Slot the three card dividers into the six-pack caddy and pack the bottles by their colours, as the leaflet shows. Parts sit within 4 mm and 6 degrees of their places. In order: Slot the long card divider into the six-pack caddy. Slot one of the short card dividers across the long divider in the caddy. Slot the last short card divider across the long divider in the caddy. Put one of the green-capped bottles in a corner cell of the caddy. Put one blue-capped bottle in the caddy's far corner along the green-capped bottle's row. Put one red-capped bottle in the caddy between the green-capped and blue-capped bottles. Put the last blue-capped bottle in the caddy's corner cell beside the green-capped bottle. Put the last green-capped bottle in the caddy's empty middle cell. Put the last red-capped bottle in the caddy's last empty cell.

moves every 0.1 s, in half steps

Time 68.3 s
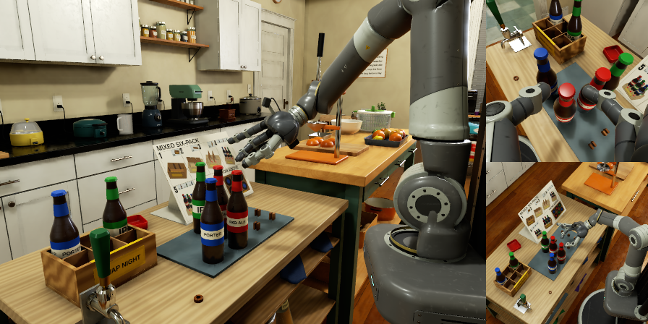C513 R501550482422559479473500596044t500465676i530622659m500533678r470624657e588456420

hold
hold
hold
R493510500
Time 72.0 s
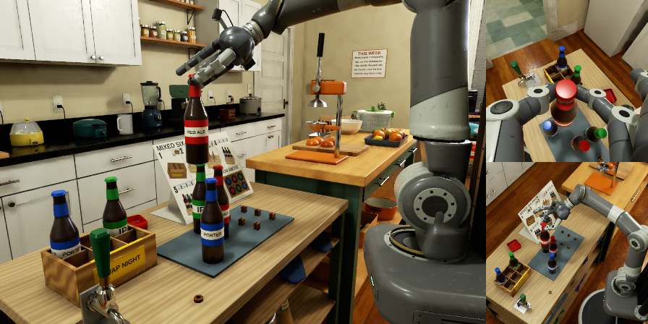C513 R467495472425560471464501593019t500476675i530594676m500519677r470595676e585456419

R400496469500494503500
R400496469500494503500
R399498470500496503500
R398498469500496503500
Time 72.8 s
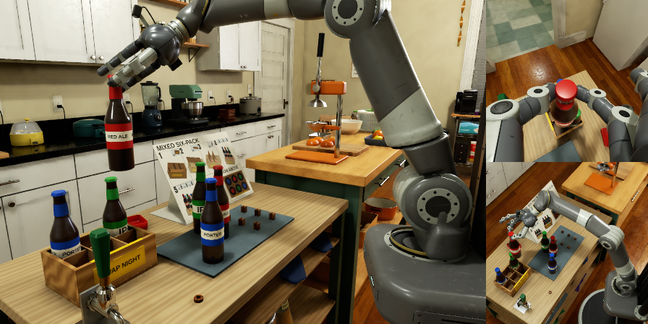C513 R422496458429560464455500589019t500476675i530594676m500519677r470595676e551465426

R417534474500496503500
R432554480499496502500
R451572488499496502500
R471588495500498503500
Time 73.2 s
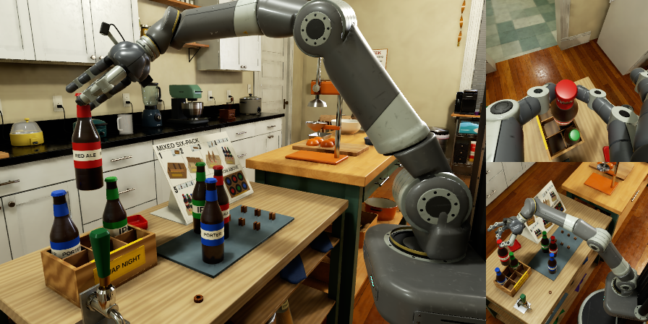C513 R407506453430560460451501587019t500476675i530594676m500519677r470595676e538473428

R487594497500498503500
R496592499
R500586503
R503570502e491506498
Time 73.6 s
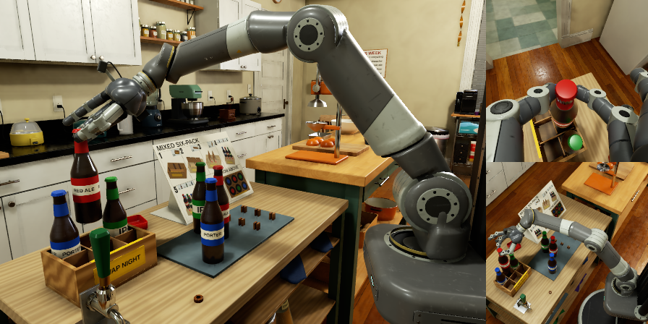C513 R404529452430559459450500586019t500476675i530594676m500519677r470595676e536475429

R504550501e490506497
R503530500
R503514502500500500500
R503502502
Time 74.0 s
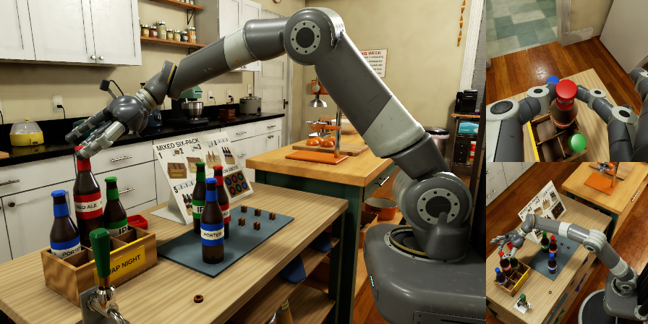C513 R404537452430559459450500586019t500476675i530594676m500519677r470595676e534476429

hold
hold
hold
hold
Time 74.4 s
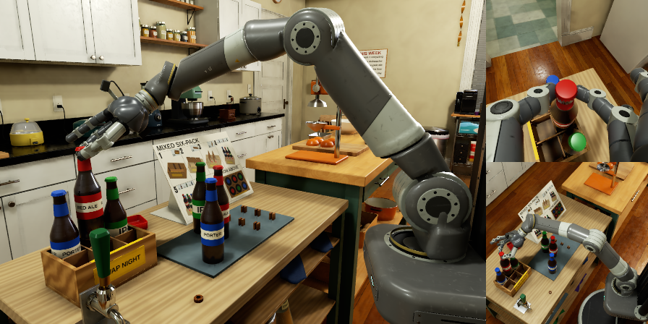C513 R404538452430559459450500586019t500476675i530594676m500519677r470595676e534476429

hold
R503496500
hold
Rm500470486
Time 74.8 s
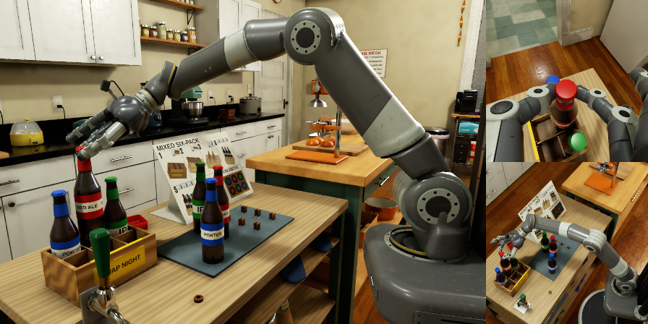C513 R404537452430559459450500586019t500476675i530594676m500519677r470595676e534476429

hold
hold
R501500498
R503504500
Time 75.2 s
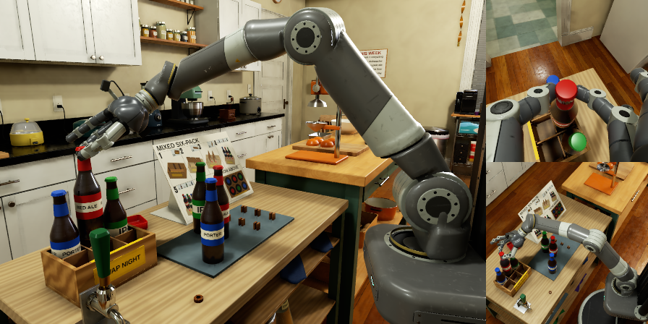C513 R404538452430559459450500586019t500476675i530594676m500519677r470595676e534476429

R502506501
R502508501
R502512501
R501516498
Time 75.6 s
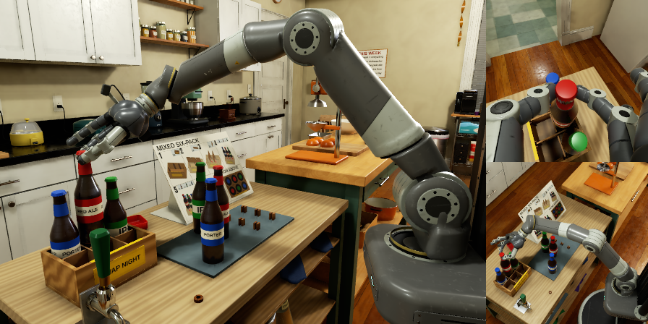C513 R404541452430559459450500586019t500476675i530594676m500519677r470595676e534476430

R501520498
R502526501
R502532501
R502538501
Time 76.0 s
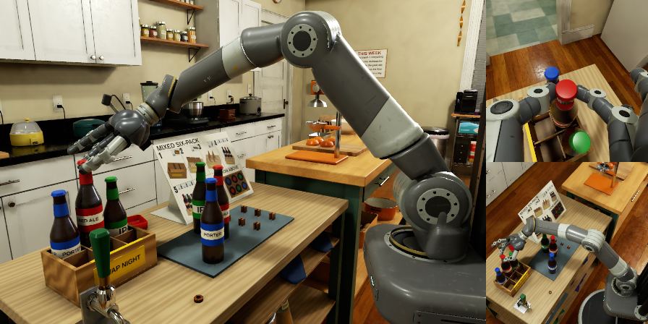C513 R404547452430559459450500586019t500476675i530594676m500519677r470595676e533478430

R503542500
R503542500
R502534501
R502528501
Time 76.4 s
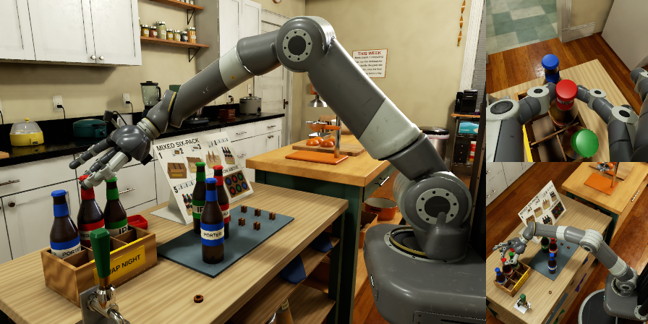C513 R404556452430559459450500586019t500476675i530594676m500519677r470595676e531480432

R502522501
R501516498t500517494m500477491
R501506498t500506498m500492497
R503500500t500499500m500501500
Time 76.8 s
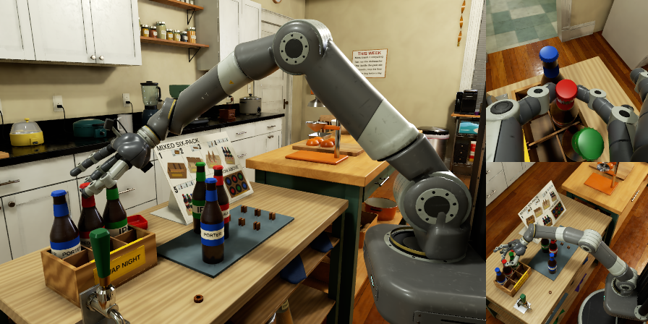C513 R404561452430559459450500586020t500476675i530594676m500519678r470595676e530481432

R502500501t500498500m500502500
Rt500497500m500502500
Rt500496500m500503500
Rt500491500i500514493m500509500r500514492
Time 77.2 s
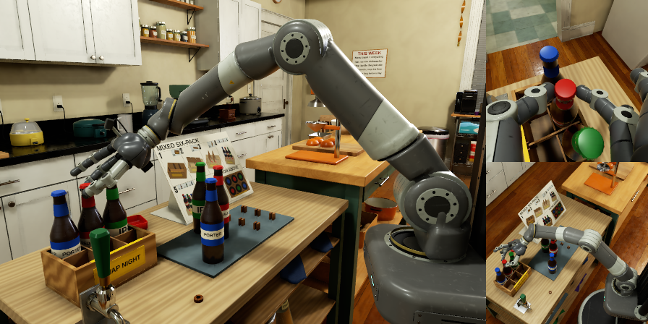C513 R404560452430559459450500586028t500472676i530594676m500523678r470595676e530481432

Rt500491500i500517491r500517491
Rt500495500i500521488r500517490
R500502500t500499500i500515490m500503500r500515490
Ri500512491r500513490
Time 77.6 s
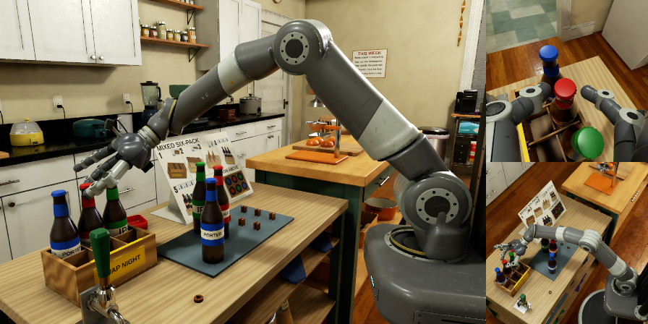C513 R404561452430559459450500586042t500465676i530617663m500530678r470615664e529481433

Ri500509493r500510492
Rt500501500r500507495
hold
hold
R509478505
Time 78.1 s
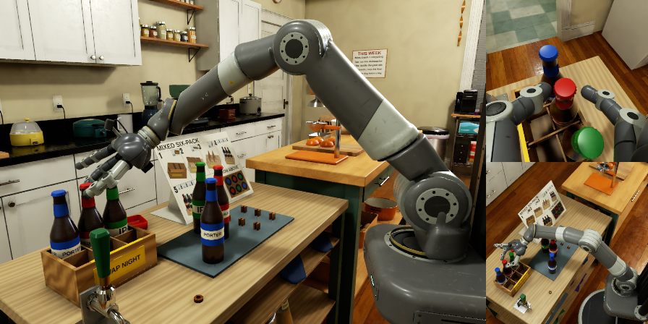C513 R404561452430559459450500586041t500466676i530624657m500531678r470625657e529481433

R521454509t500499500m500502500
R543444513500498500500
R563450516501494498500
R581460519502492497500
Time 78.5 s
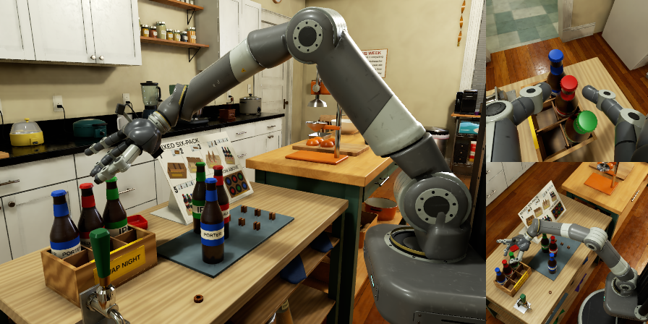C513 R413550455431559458448500586043t500466676i530624657m500532678r470624657e537474432

R595468517502490497500
R599476516500488497500
R599484516500488497500
R601492517501488496500
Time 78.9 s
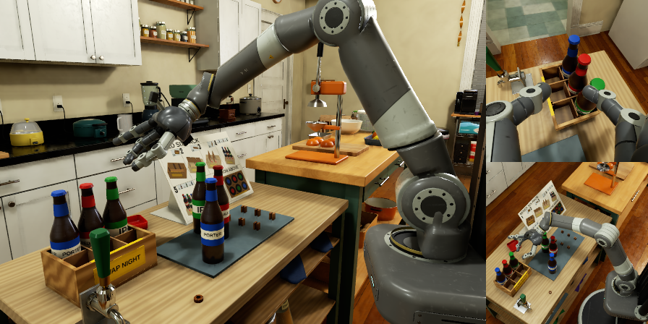C513 R434545459434560455443499582044t500465676i530624657m500533678r470624657e551467431

R602494515501488496500
R602498515501488496500i500500499
R603504516501486496500
R603506516501486496500i500501499
